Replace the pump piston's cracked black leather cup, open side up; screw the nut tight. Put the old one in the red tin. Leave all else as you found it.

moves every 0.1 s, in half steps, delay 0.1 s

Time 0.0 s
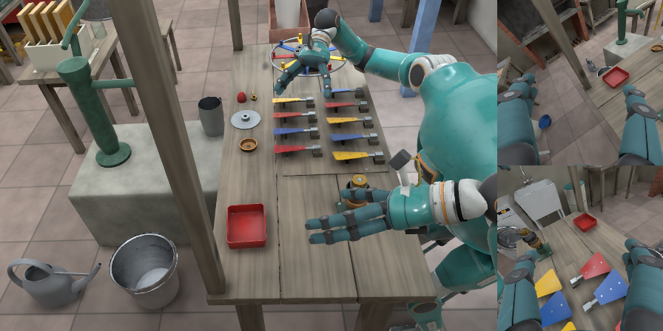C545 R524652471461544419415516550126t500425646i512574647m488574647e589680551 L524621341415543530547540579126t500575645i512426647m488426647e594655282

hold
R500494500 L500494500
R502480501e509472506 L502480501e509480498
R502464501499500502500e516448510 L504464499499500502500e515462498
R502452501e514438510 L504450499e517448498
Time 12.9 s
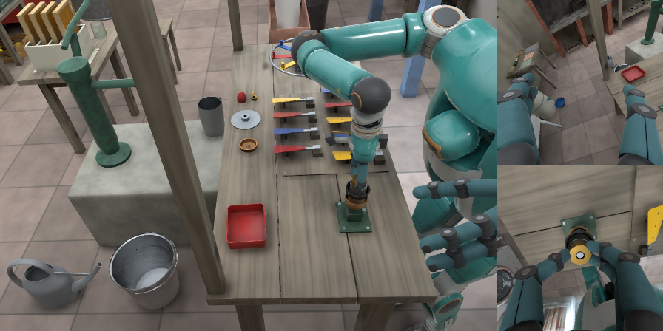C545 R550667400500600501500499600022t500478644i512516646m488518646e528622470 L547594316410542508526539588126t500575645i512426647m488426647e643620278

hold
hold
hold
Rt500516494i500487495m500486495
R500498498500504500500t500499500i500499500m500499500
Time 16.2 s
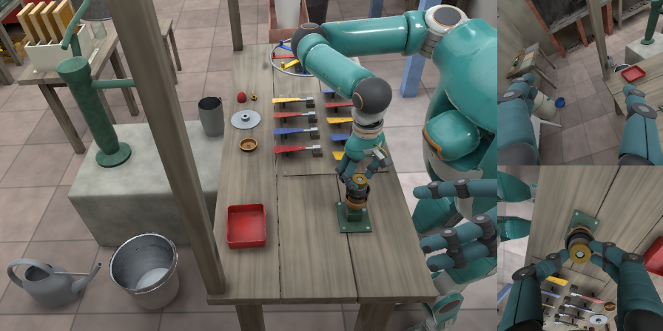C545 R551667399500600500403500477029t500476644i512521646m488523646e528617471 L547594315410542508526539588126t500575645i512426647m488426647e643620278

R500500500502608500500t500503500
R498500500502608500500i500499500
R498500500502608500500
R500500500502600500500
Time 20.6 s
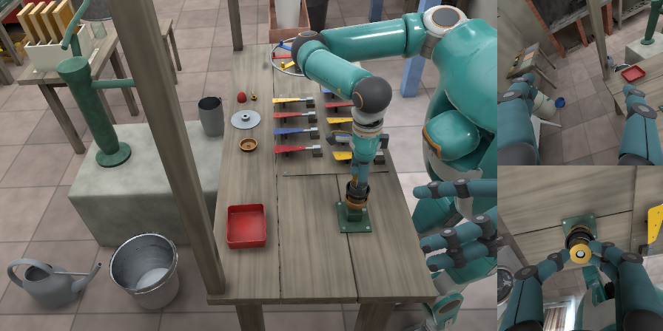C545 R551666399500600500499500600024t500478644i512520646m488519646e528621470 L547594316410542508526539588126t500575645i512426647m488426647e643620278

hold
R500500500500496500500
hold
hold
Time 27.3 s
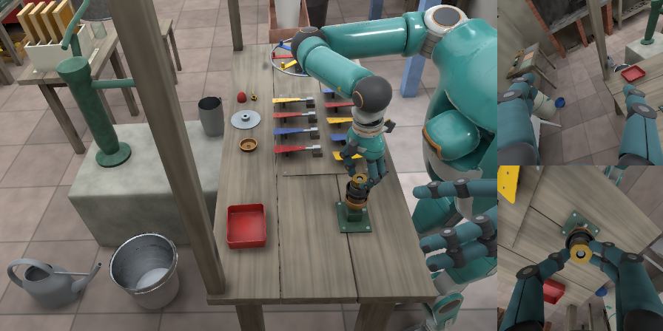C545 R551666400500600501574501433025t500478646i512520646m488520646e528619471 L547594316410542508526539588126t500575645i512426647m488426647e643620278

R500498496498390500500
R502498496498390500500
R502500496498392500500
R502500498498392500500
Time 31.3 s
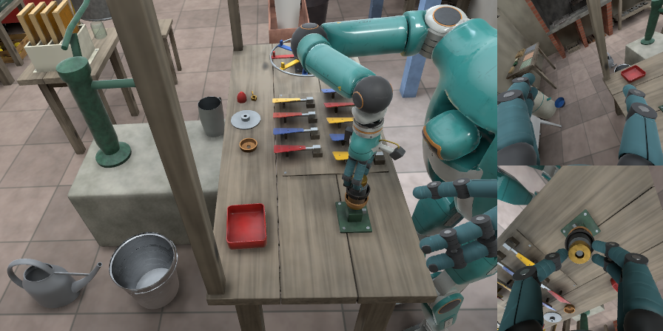C545 R551666399500600500426500433035t500473646i512525646m488525647e528617471 L547594315410542508526539588126t500575645i512426647m488426647e643620278

R500500500500606500500
R500500500500606500500
R500500500502608500500
R500500500502608500500
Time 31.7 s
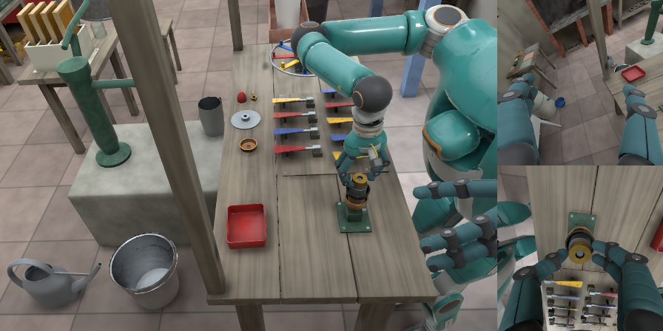C545 R551666399500600500400500507035t500473646i512525646m488525647e528616471 L547594316410542508526539588126t500575645i512426647m488426647e643620278

R500500500502606500500e500486500
R500500500502600500500
R500500500502562500500
R500500500500522500500
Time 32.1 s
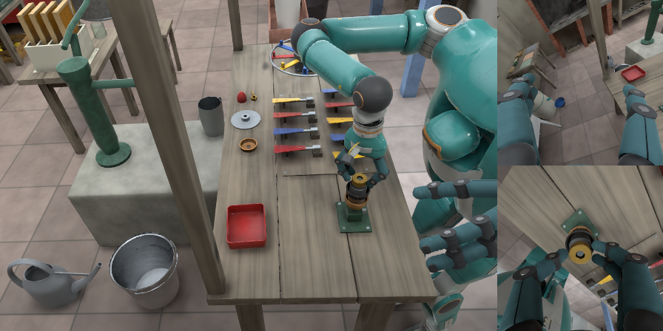C545 R551666399500600500431500572035t500473646i512525646m488525647e528614471 L547594315410542508526539588126t500575645i512426647m488426647e643620278

hold
hold
Rt500505500i500496500m500495500
Rt500506500
Rt500506500i500496501m500495500
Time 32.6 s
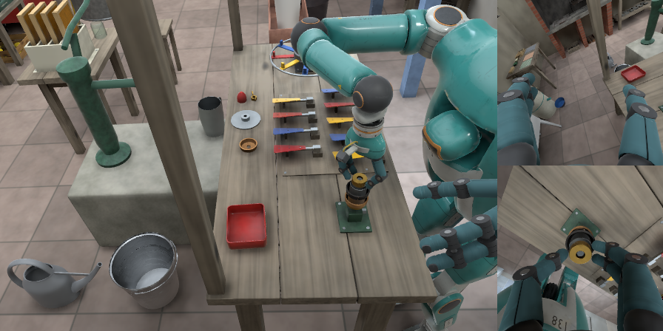C545 R550666399500600500434500575031t500475646i512524646m488523647e528614471 L547594315410542508526539588126t500575645i512426647m488426647e643620278

Rt500501500i500496501m500495500
Ri500495500m500499500
Rt500500499i500494499
Rt500502499i500498499m500498499
Rt500507498i500496499m500494499
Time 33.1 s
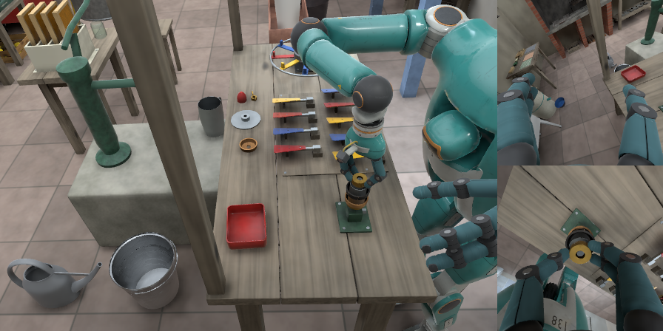C545 R550666399500600500434500575025t500477646i512519647m488520647e528614471 L547594315410542508526539588126t500575645i512426647m488426647e643620278

Rt500512497i500494498m500491498
Ri500493498m500492498
R502500500500494500500
R500500500500456500500m500492497
R500500500498414500500
R500500500498396500500i500493497m500491497
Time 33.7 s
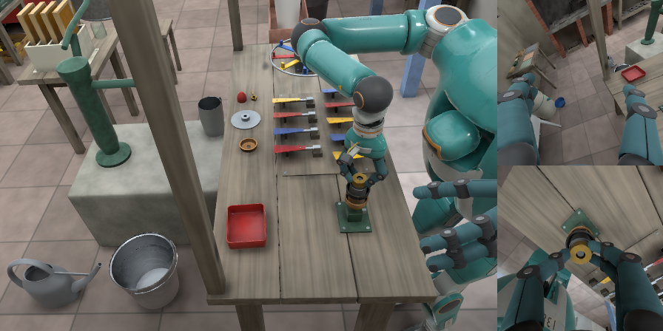C545 R551666399500600500413500550024t500478646i512519647m488520647e528615471 L547594315410542508526539588126t500575645i512426647m488426647e643620278

R500498500498392500500t500511496i500492497
R500498500498392500500
R500500500498390500500
R498500500498390500500e500500500
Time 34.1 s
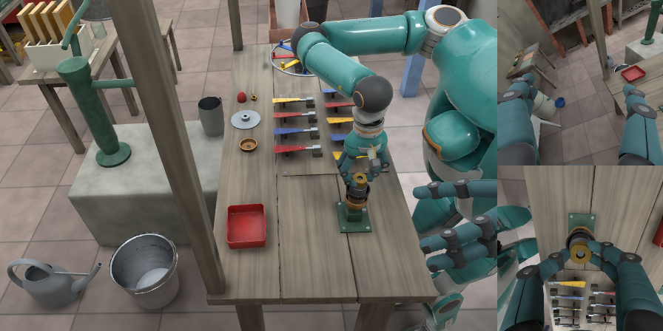C545 R551666399500600500404500471024t500478646i512518646m488520647e528617471 L547594315410542508526539588126t500575645i512426647m488426647e643620278

R498498500498392500500t500512496
R498498500498392500500m500490497
R498500500498392500500t500514495i500492497
R498498500498392500500
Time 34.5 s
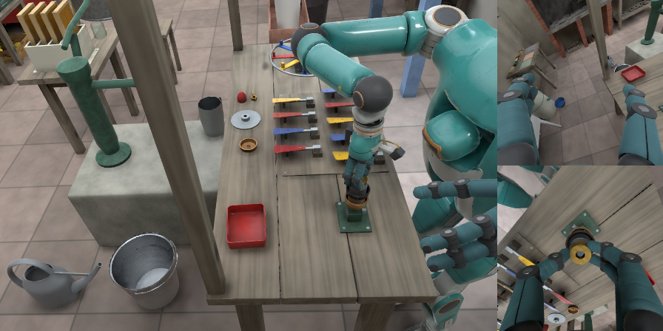C545 R551666400500600500454500411024t500478646i512518646m488520647e528617471 L547594316410542508526539588126t500575645i512426647m488426647e643620278

R498498500498392502500
R498500498498392502500e500500500
R498498498498392500500
R498498498498390500500
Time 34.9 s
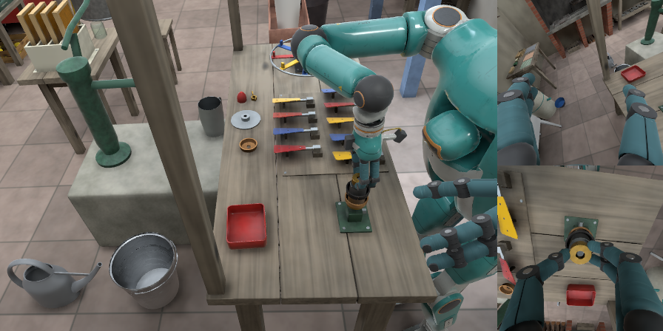C545 R551666400500600500532500405024t500478646i512518646m488520647e528618471 L547593316410542508526540588126t500575645i512426647m488426647e643620278

R498500498498390500500
R498498498498392500500
R499498496498392500500
R500498496498392500500e500500500
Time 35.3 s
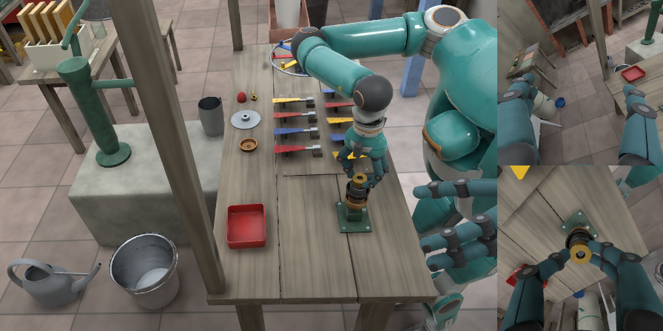C545 R551666400500600501591501459024t500478645i512518646m488520647e528620470 L547594316410542508526540588126t500575645i512426647m488426647e643620278

R500498496496392500500
R500498496498390500500
R500498496498390500500
R502498496498392500500
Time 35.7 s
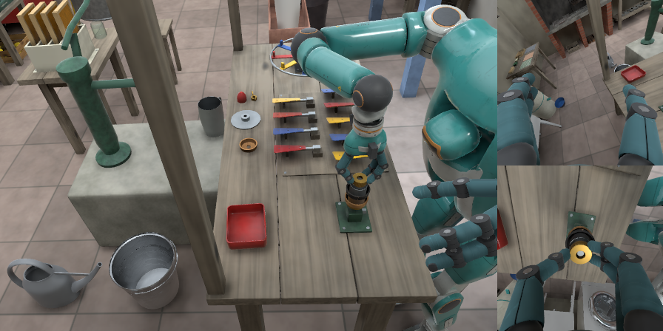C545 R550666400500600500593500538024t500478645i512519646m488520647e528620470 L547594316410542508526539588126t500575645i512426647m488426647e643620278

R502498498498392500500
R502500498498392500500e500498500
R502500498498392498500
R502498498498392500500
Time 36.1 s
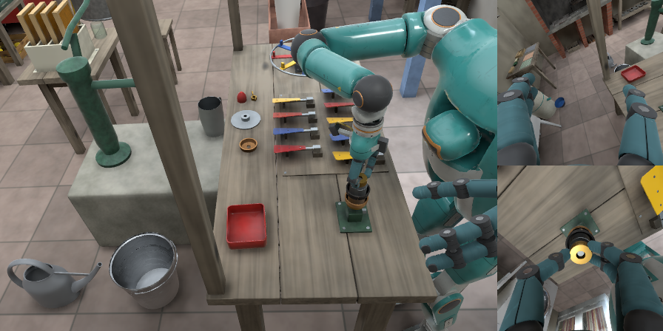C545 R550666399500600500537500593024t500478645i512519646m488520647e528621470 L547594315410542508526539588126t500575645i512426647m488426647e643620278

R502498498498398500500
R502500500498434500500
hold
hold
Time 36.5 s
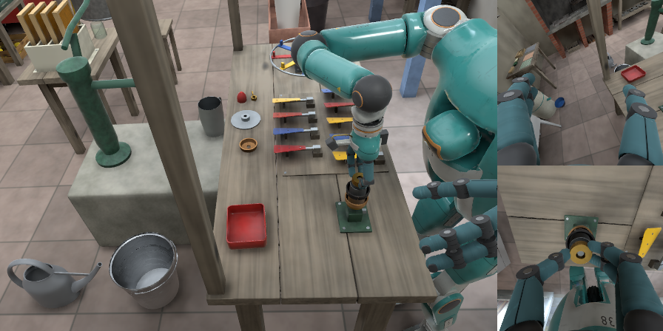C545 R550666399500600500489500599024t500478645i512518646m488520647e528622470 L547594315410542508526539588126t500575645i512426647m488426647e643620278

hold
R502498500502504500500t500506498i500496499m500494498
R502498500502506500500t500501500i500500501m500499500
R502500500500508500500t500499500i500502500m500502500
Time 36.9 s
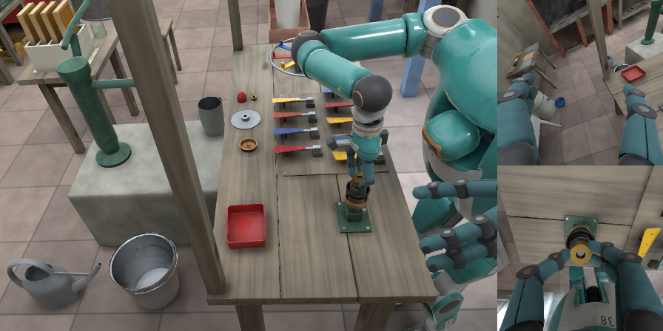C545 R550666399500600500491500600025t500478646i512519647m488521647e528621470 L547594315410542508526539588126t500575645i512426647m488426647e643620278

R502500500500516500500t500497500i500503500m500503500
R500500500500550500500t500496500i500504500m500504500
R500500500502588500500i500503500
R500500500502606500500t500499500
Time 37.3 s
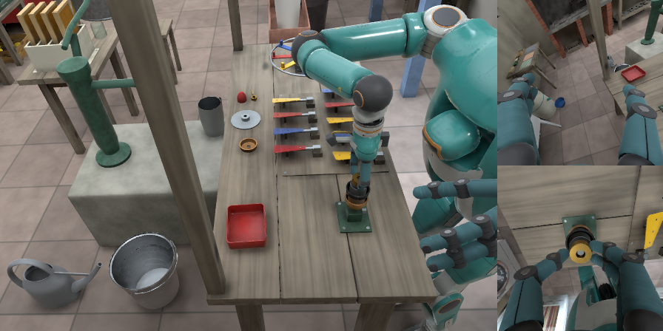C545 R551666399500600500527500596033t500474646i512523647m488525647e529621470 L547594315410542508526539588126t500575645i512426647m488426647e643620278

R500500500502608500500i500502500m500502500
R500500500502608500500m500501500
R500500500502610500500e500490502
R500500500502610500500i500501500
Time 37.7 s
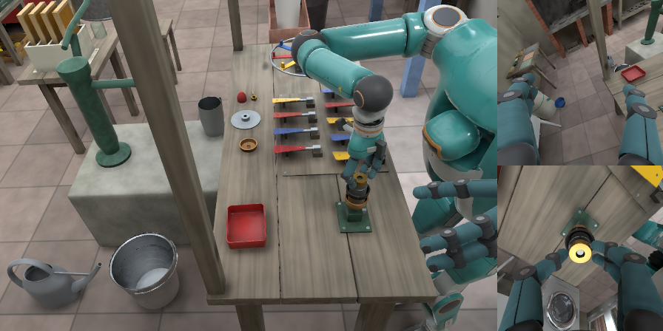C545 R551666399500600500589500546034t500474646i512525647m488526647e528620470 L547594315410542508526539588126t500575645i512426647m488426647e643620278

R500500500502610500500
R500500500502610500500
R498500500502610500500
R500500500500608500500
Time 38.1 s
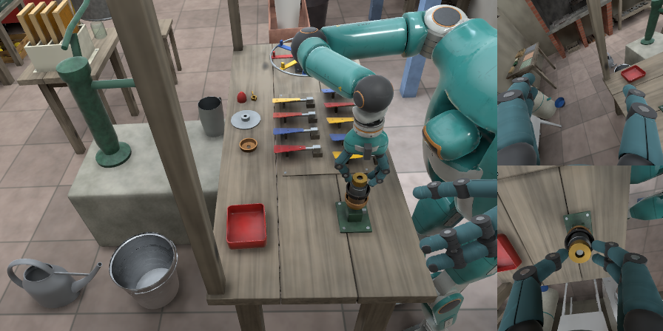C545 R551666399500600500594500467035t500474646i512525647m488526647e528619470 L547594315410542508526539588126t500575645i512426647m488426647e643620278

R500500500500610500500
R500498500502610500500
R500498500502610498500
R500500500502608498500
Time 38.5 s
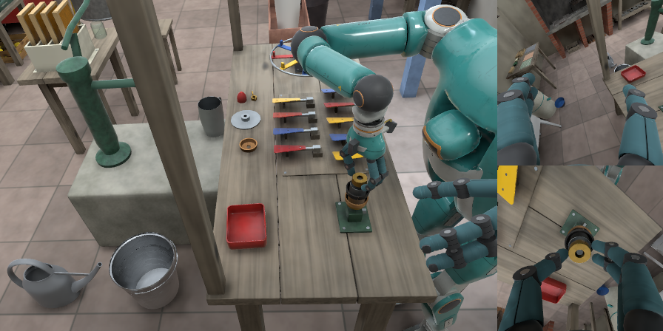C545 R551666399500600500540500408035t500474646i512525647m488526647e528619470 L547594315410542508526539588126t500575645i512426647m488426647e643620278

R500502500502608500500e500490502
R500500500502608500500
R500500500502610500500
R500500500502610500500
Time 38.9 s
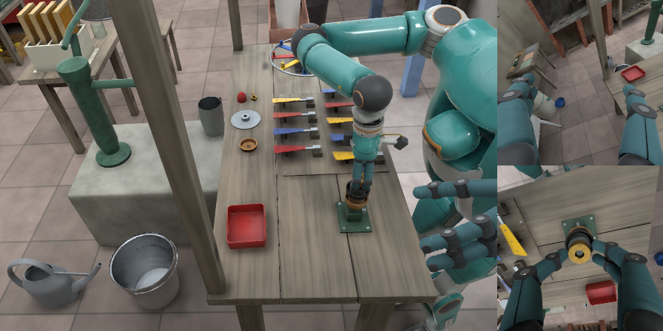C545 R551666399500600500461500408035t500474646i512525647m488526647e528617471 L547594315410542508526539588126t500575645i512426647m488426647e643620278

R500500500502610500500
R500500500502610500500
R500500500502610500500
R500500500502608500500
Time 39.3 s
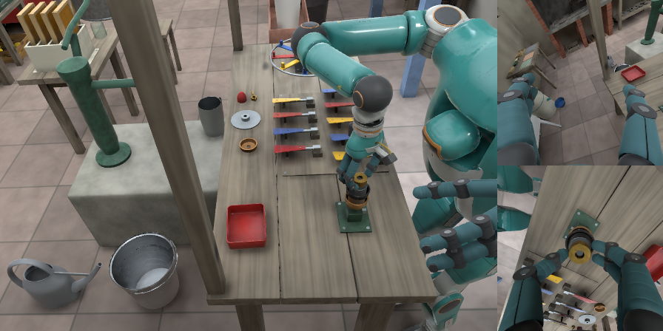C545 R551666399500600500406500466035t500474646i512525647m488526647e528616471 L547594315410542508526539588126t500575645i512426647m488426647e643620278

R500500500502600500500
R500500500500564500500
R500500500500524500500
hold
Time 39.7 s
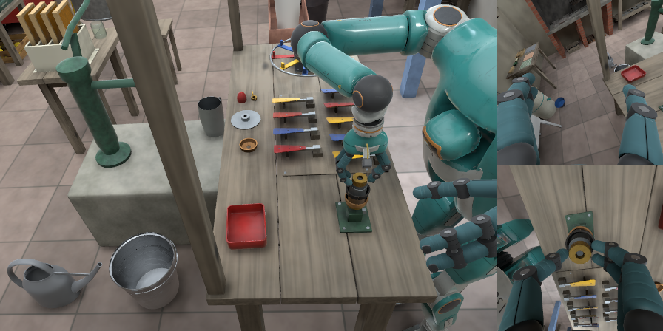C545 R551666399500600500401500514035t500474646i512525647m488526647e528615471 L547594315410542508526539588126t500575645i512426647m488426647e643620278

hold
Rt500505500i500495500m500494500
Rt500506500i500494500
Rt500506500m500493500
Rt500500499i500494500m500493500
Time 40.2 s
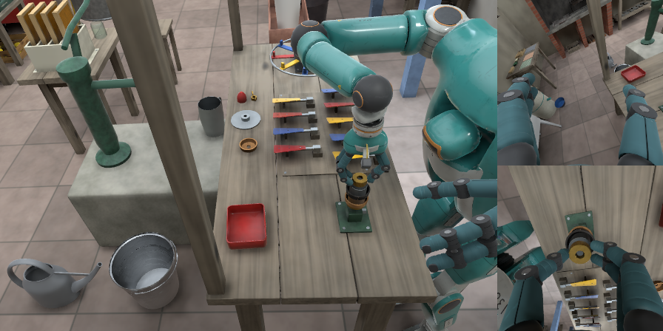C545 R551666399500600500401500514027t500477646i512521647m488522647e528615471 L547594315410542508526539588126t500575645i512426647m488426647e643620278

R500500500i500494499m500498499
Rt500506498i500497499m500496498
Rt500512497i500496498m500493497
Rt500514496i500494497m500491497
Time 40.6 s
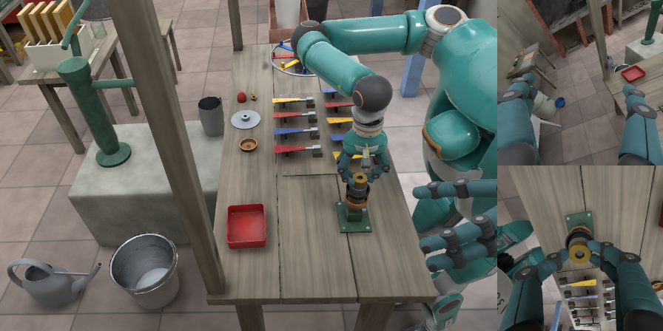C545 R550666399500600500401500514026t500477645i512519647m488520647e528615471 L547594315410542508526539588126t500575645i512426647m488426647e643620278

R500500500500492500500t500511497i500494498m500492498
R500500500498454500500
R500498500498412500500e500498502
R500500500498392500500m500491497
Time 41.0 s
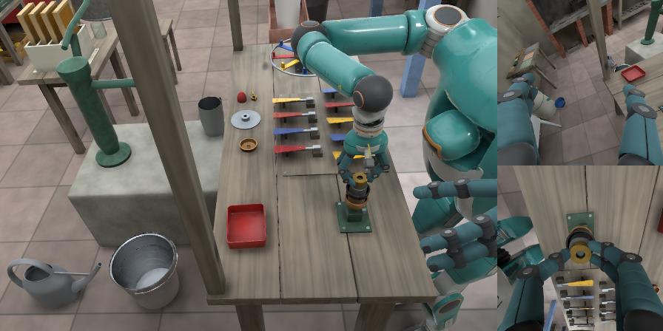C545 R551666399500600500400500490024t500478645i512519647m488521647e528616471 L547594315410542508526539588126t500575645i512426647m488426647e643620278

R498500500498390500500
R498500500498390500500i500493498
R498500500498388500500t500511497
R498498500498388500500t500512496i500492497m500490497
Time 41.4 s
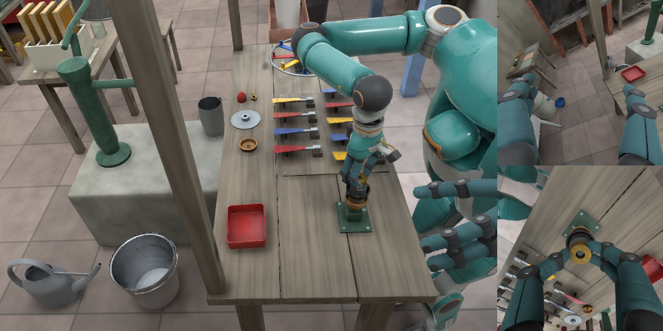C545 R551666400500600500439500421024t500478646i512519647m488520647e528617471 L547594316410542508526539588126t500575645i512426647m488426647e643620278

R498500498498388502500t500513496
R498500498498388502500i500491497e500500500
R498498498498388500500m500490497
R498500498498388500500
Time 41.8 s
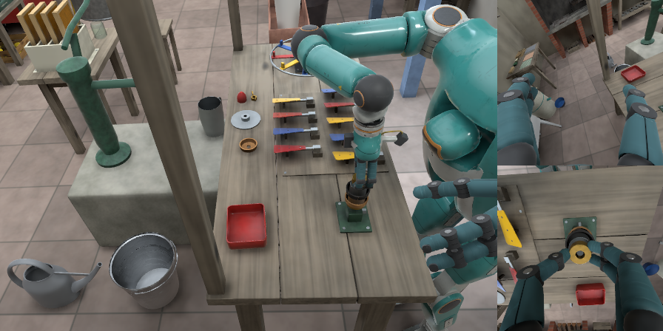C545 R551666400500600500519500402024t500478646i512518646m488520647e529618470 L547593316410542508526540588126t500575645i512426647m488426647e643620278

R498500498498388500500
R498498498498388500500
R500500498496390500500
R500500498496390500500e500500502
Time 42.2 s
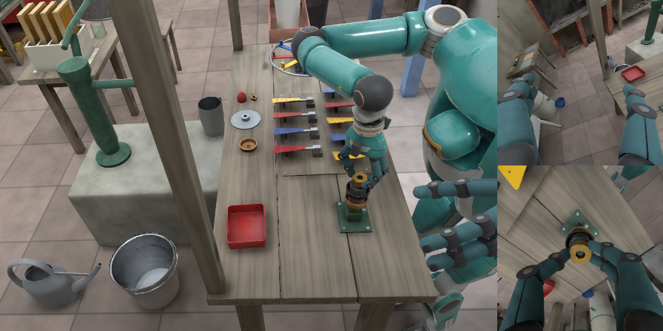C545 R551666400500600501585501448024t500478646i512519646m488520647e529620470 L547594316410542508526539588126t500575645i512426647m488426647e643620278

R500500498498388500500
R500500498498388500500
R500500498498390500500
R500500498498388500500
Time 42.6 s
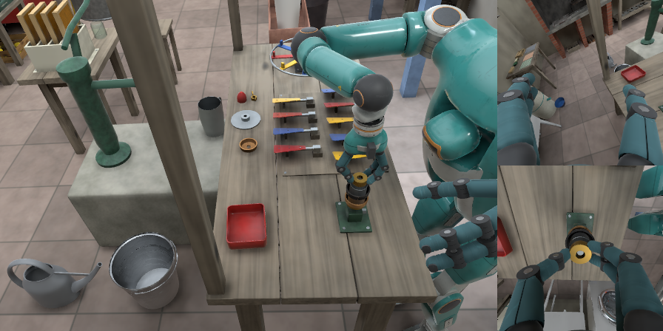C545 R550665400500600500596500527024t500478646i512519646m488520647e528620470 L547594315410542508526539588126t500575645i512426647m488426647e643620278

R500500498498388500500
R500498498498390500500
R502498498498392500500
R502498500498394500500e500496500
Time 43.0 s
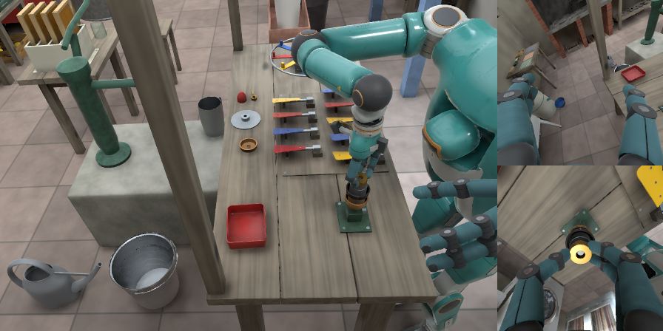C545 R550665399500600500545500589024t500479646i512519646m488520647e529622470 L547594316410542508526539588126t500575645i512426647m488426647e643620278

R500498500498400500500
R500494500500436500500
R500494500500476500500
hold
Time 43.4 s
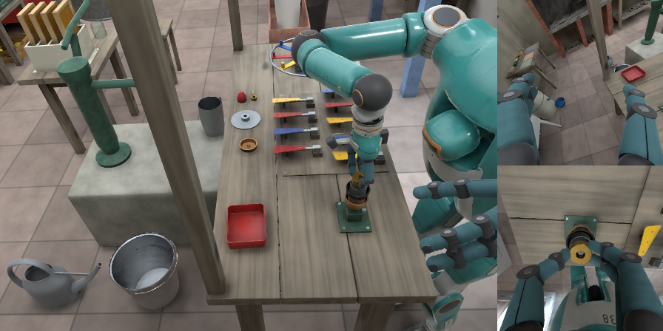C545 R551665399500600500489500599024t500479646i512519646m488520647e528621470 L547594315410542508526539588126t500575645i512426647m488426647e643620278

R500498500
hold
hold
R500474500e500474500
R498448502500506500500e500440504
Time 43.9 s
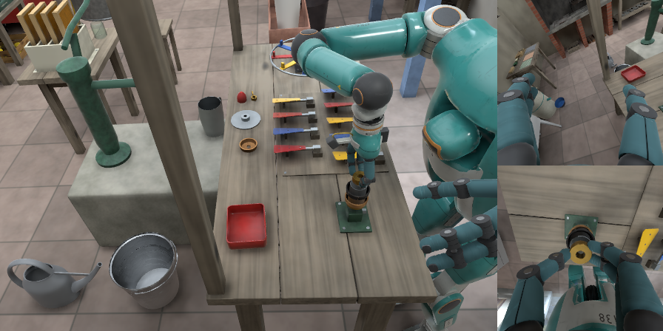C545 R551662399500600500488500599024t500479646i512519646m488520647e528619470 L547594315410542508526539588126t500575645i512426647m488426647e643620278

R487444506500536500500e502438512
R474460513502566500500
R455480521502586500500
R442502527502592500500
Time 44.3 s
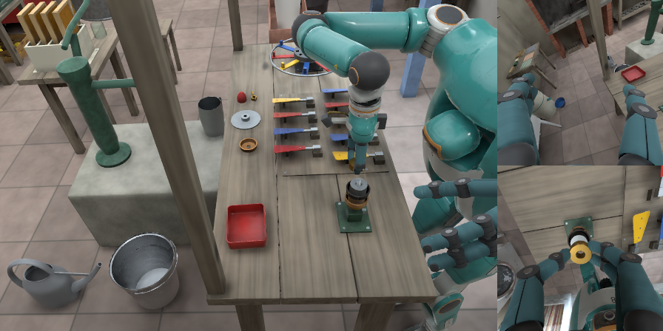C545 R545654402500600500530500595024t500479646i512519646m488520647e529609474 L547594315410542508526539588126t500575645i512426647m488426647e643620278

R436510530502596500500
R436510528500596500500
R438514529500596500500e503498537
R440522529502596500500e504498533
